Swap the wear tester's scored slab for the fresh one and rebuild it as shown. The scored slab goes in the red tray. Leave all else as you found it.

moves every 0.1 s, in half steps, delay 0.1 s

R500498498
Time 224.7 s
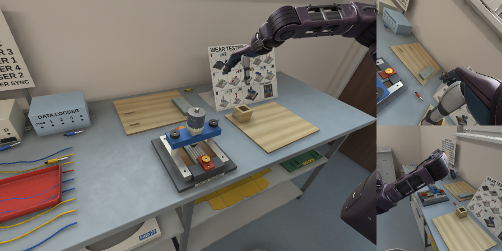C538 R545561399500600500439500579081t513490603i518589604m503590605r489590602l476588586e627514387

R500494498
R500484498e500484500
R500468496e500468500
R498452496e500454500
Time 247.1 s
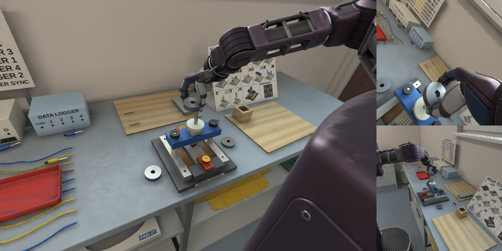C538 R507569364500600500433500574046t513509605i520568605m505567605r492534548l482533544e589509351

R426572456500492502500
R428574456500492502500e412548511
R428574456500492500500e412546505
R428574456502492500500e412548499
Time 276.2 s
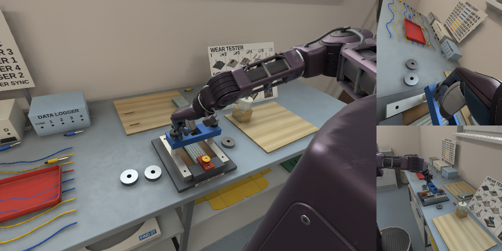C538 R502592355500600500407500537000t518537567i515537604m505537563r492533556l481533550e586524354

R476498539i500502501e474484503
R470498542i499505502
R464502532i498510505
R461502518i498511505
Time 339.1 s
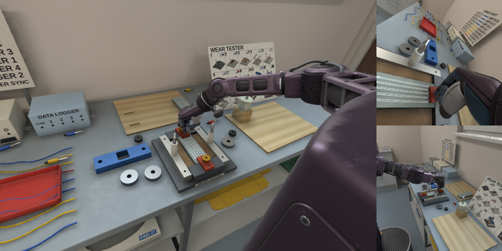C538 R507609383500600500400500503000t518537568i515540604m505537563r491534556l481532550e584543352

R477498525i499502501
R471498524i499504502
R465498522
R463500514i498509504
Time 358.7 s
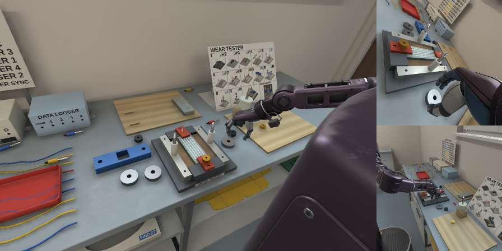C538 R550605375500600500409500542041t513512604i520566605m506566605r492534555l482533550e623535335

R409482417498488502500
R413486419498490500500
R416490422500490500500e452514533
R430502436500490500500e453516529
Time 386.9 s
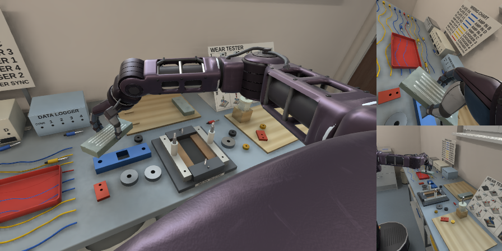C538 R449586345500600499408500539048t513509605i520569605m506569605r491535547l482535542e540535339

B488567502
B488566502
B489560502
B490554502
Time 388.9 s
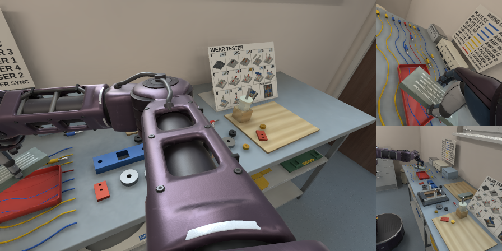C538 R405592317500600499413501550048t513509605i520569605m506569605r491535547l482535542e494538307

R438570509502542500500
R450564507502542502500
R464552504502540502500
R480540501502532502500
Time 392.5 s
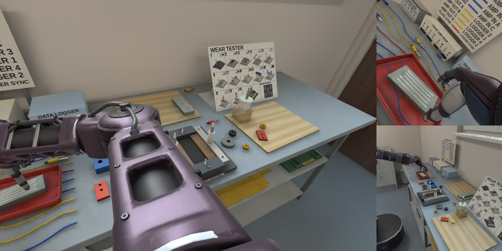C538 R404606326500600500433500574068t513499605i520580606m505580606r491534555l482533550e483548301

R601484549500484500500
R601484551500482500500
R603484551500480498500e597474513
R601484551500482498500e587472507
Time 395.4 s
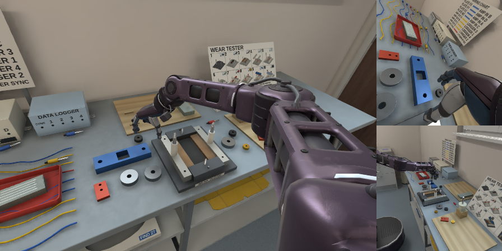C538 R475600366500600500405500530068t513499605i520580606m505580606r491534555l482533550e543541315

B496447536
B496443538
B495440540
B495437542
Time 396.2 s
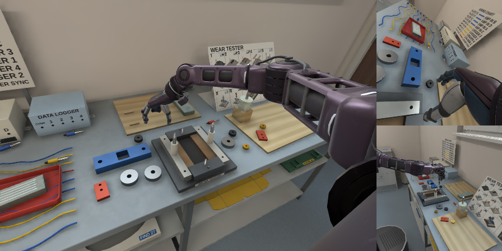C538 R481600383500600500400500507068t513499605i520580606m505580606r491534555l482533550e558541347

B496433545
R498498498502500500500 B496434544
B495434543
B495438542
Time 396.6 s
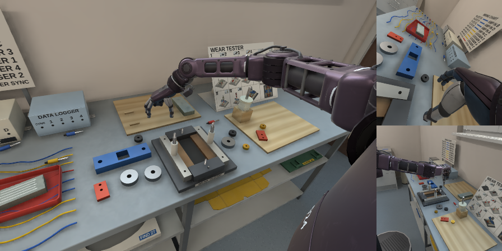C538 R482600393500600500400500494068t513499605i520580606m505580606r491534555l482533550e563541368

B496440540
B496442539
B496446536
B496450533
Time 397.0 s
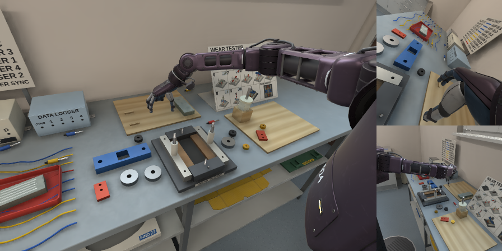C538 R482600402500600500401500483068t513499605i520580606m505580606r491534555l482533550e566541387

B497455529
B497460527
B497465524
B497471520
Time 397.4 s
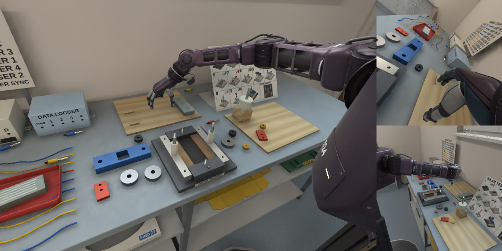C538 R481600409500600500403500475068t513499605i520580606m505580606r491534555l482533550e566541401

B497475516
B498482512
B499488508
hold
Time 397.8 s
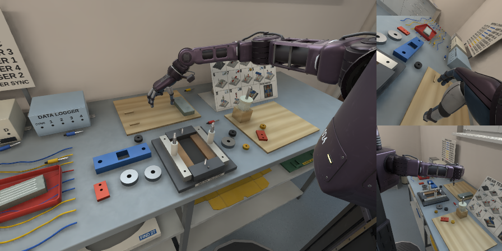C538 R481600413500600500404500471068t513499605i520580606m505580606r491534555l482533550e566541409

hold
hold
hold
hold
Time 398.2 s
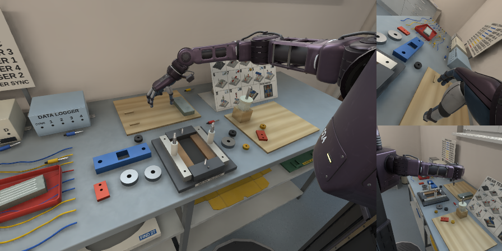C538 R481600412500600500405500470068t513499605i520580606m505580606r491534555l482533550e566541410

hold
R500506498e500508500
R500520496e500524500
R500540496e500542500
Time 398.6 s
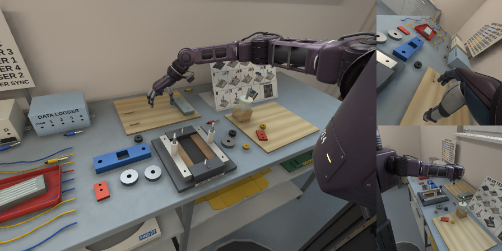C538 R481601413500600500404500470068t513499605i520580606m505580606r491534555l482533550e566541410

R502552496e500552500
R502556498e500554500
R502550498e500552500
R500540498e502546500
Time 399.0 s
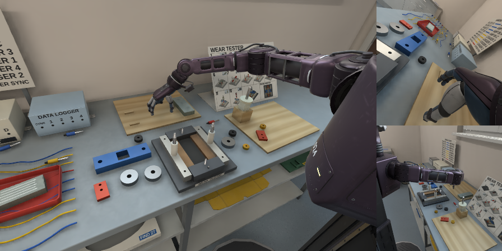C538 R481611412500600500404500470068t513499605i520580606m505580606r491534555l482533550e566550410

R500520498e500526502
Re500508502
hold
hold
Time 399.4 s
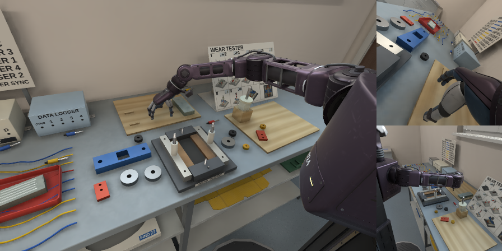C538 R481615413500600500405500470068t513499605i520580606m505580606r491534555l482533550e566556410

hold
hold
R513498513502498500500
R526494533504494502500
R541490558506490504500
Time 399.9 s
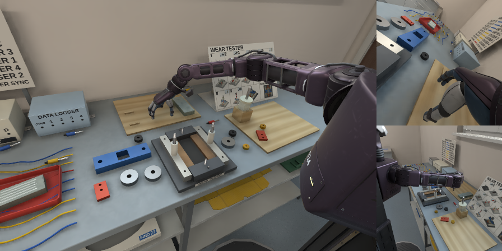C538 R482615414500600501405500470068t513499605i520580606m505580606r491534555l482533550e566555410

R552488571508488504500
R558488581508488504500
R559488583508488504500
R556492581508488502500
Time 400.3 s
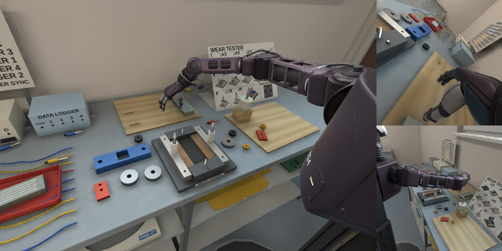C538 R492613428497600506407499462068t513499605i520580606m505580606r491534555l482533550e573556412

R554496579510488501500
R543506560510488501500
R530512538508490504500
R515510517
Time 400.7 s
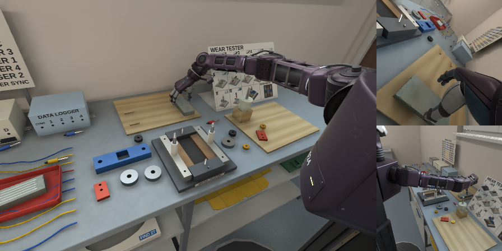C538 R501613442494599511411500455068t513499605i520580606m505580606r491534555l482533550e576556413

hold
R500500498502498500500
hold
hold
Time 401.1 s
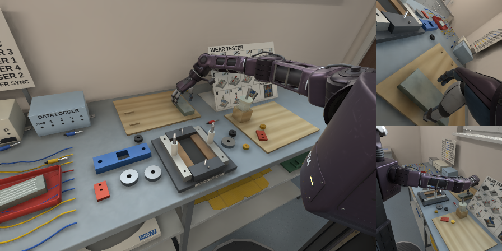C538 R502614444493599512412500453068t513499605i520580606m505580606r491534555l482533550e576557413

hold
R500514500t500503500i500496500m500496500
R500530502
R500528500t500503500i500496500m500495500
R500514498t500503500i500496500m500495500
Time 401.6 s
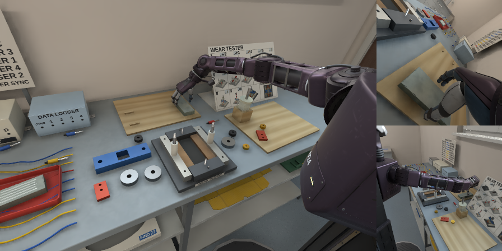C538 R502617444493599512412500453063t513502605i520577606m505577606r491534555l482533550e574559412

Ri500496500m500495500
Rt500503500i500496500m500495500
Ri500496500m500495500
Rt500503500i500496500m500499500
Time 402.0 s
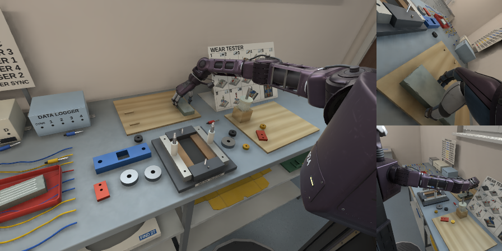C538 R502619444493599512412500453054t513505605i520571606m505571606r491534555l482533550e574560412

Ri500496500
Rt500505500i500498500m500496499
Rt501521498i499490499m500488497r500500498l500500498
Rt502535492i499482497m499481494
Rt503539489i498480496m499479494r500500498l501500498
R502494498t503540488i498478495m499478493r500500498l501501498
R500490498r500500498
R497476490498498498500r500500498l500500498
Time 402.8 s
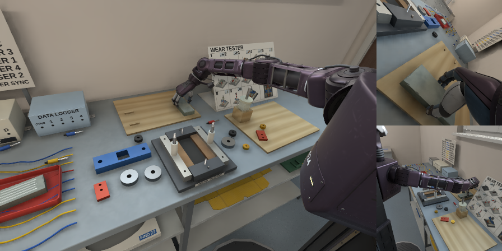C538 R502619444494599512412500453048t513508605i519569605m505568605r492534552l482533547e574560412

R495460474494492496500i499479496m500478494r500500498l500500498e498476504
R491448452492488494500
R488444431492488494500r500500498l500501498
R486448419492488494500
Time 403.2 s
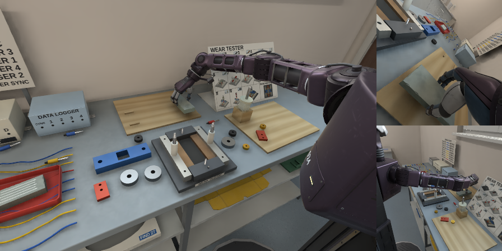C538 R500612439496600508414501448048t513508605i520568605m505568605r492534550l482534545e574556412

R483456413492488494500
R486472427492488494500r500501499l500501499
R489490447490488497500
R494500470492490496500
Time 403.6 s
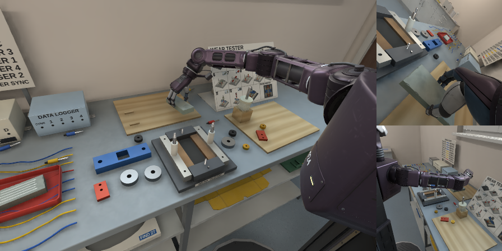C538 R497605424499600503419501442048t513508605i520568605m505568605r492534548l482535543e576553413

hold
Rr500501499
hold
hold
R502492498
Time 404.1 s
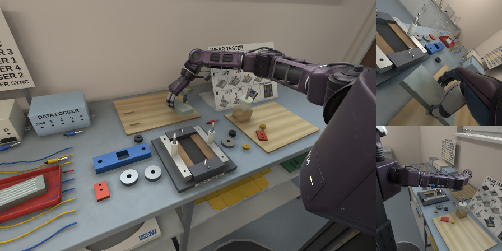C538 R497606422500600500421500439048t513508605i520568605m505568605r492535547l482535543e574554413

R500480498e500478500
R500462498e500462500
R502444496e502450500
R502440496e502450500
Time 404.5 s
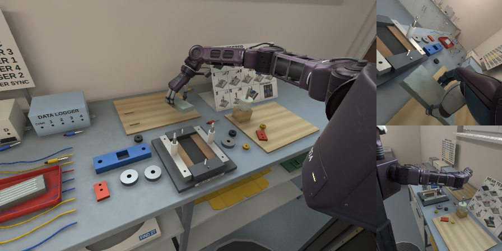C538 R497602422500600500421500439048t513508605i520568605m505568605r492535547l482535543e574550413

R502444496e502450500
R502452498e500454500
R502464498e500458498
R502478498
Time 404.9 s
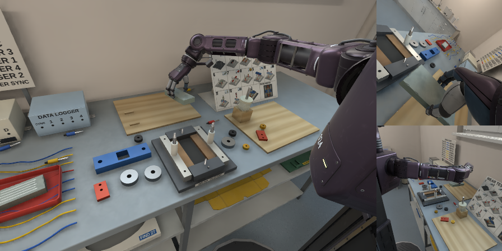C538 R497592422500600500421500439048t513508605i520568605m505568605r492535547l482535543e574541413

hold
hold
hold
hold
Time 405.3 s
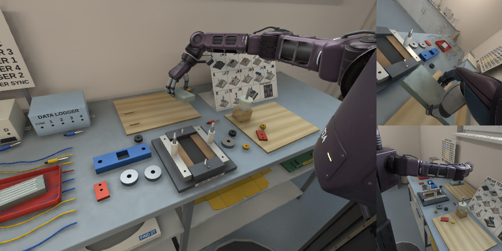C538 R497591422500600500421500439048t513508605i520568605m505568605r492535547l482535543e574538413

hold
B500502497
B500508488
B501517475
B502527462
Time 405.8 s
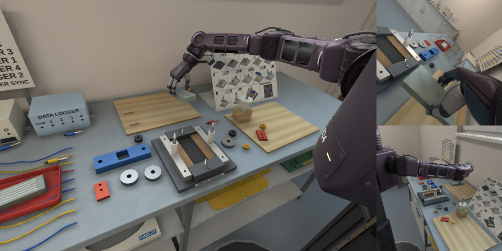C538 R499591423500600500419500441048t513508605i520568605m505568605r492535547l482535543e575538412

B502535450
B502542441
R502496496 B503547432
B505551426
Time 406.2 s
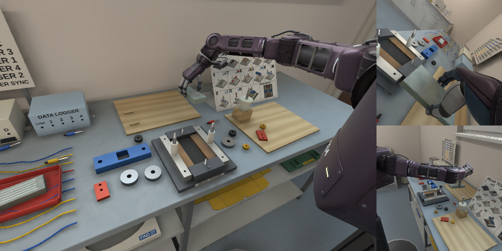C538 R512590421500600500412500453048t513508605i520568605m505568605r492535547l482535543e585538402

B506555421
B505556420
B505556419
B505555420
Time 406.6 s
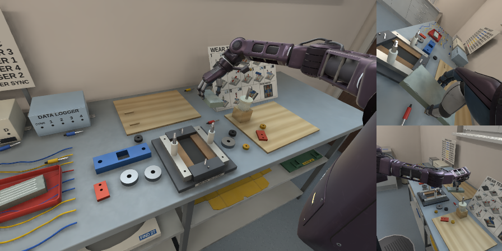C538 R531591417500600500403500474048t513508605i520568605m505568605r492535547l482535543e597538382

B505552425
B504548431
B503541440
B502535450
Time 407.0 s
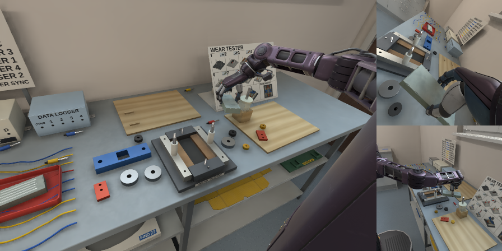C538 R547590409500600500400500495048t513508605i520568605m505568605r492535547l482535543e605538360

B502527461
B501519472
B500510485
hold
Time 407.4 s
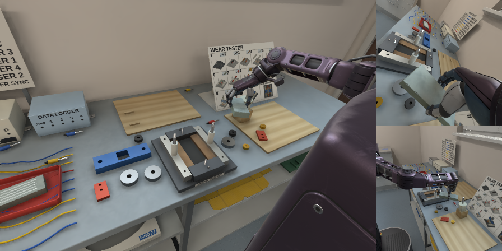C538 R555591404500600500400500506048t513508605i520568605m505568605r492535547l482535543e607538347

hold
hold
hold
hold
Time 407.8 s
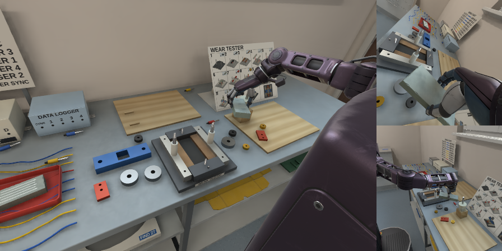C538 R555591404500600500400500506048t513508605i520568605m505568605r492535547l482535543e608538346

hold
hold
R498494496500498500500
R491486488502492498500
R479478479504484498500
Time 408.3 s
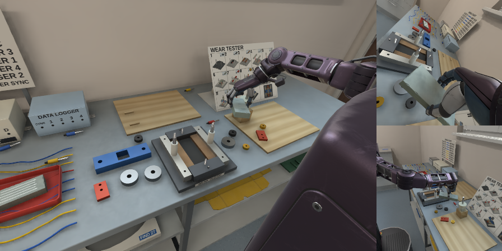C538 R555591404500600500400500506048t513508605i520568605m505568605r492535547l482535543e608538346

R454476456506476496500
R428478436506474496500
R414482423506474496500
R409488419504474498500
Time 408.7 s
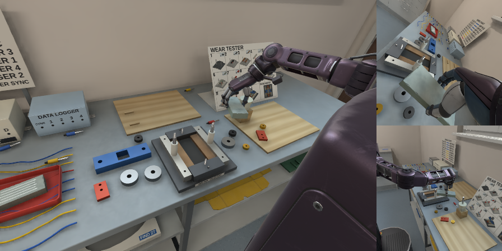C538 R547587397502600503400503492048t513508605i520568605m505568605r492535547l482535543e607537347

R409492417504470498500e477496511
R409494417504470496500e467492516
R409494419506472496500
R414496421506474496500
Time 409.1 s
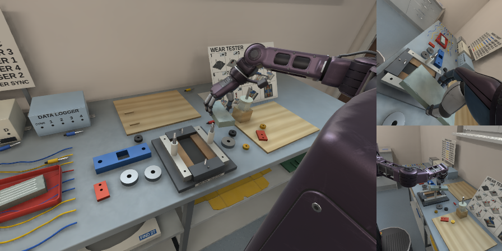C538 R530586382504600507404506474048t513508605i520568605m505568605r492535547l482535543e603536349

R422506428506472498500
R437522439506470496500
R460560462504478498500
R483590483
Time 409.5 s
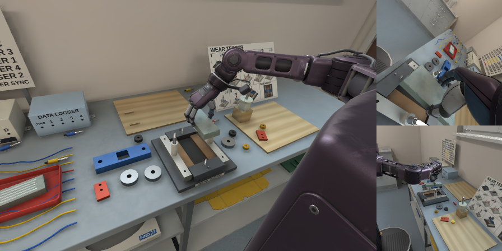C538 R515588369505599512410510457048t513508605i520568605m505568605r492535547l482535543e594537352

R498594496e486542495
R502572498e492530494
R500536498
R500514496
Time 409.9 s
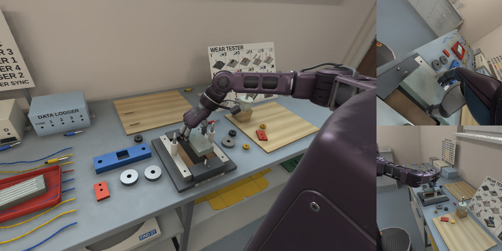C538 R513604368505599513412510453048t513508605i520568605m505568605r492535547l482535543e590544351

hold
hold
hold
R498510496500500498500
R496522496
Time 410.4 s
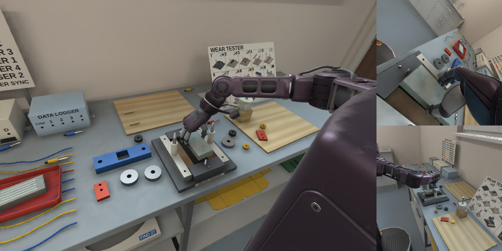C538 R513606368505599513412510453048t513508605i520568605m505568605r492535547l482535543e590545351

R494522500500498498500
R492510506502498500500
R496506504506500502500
R500508496510500505500
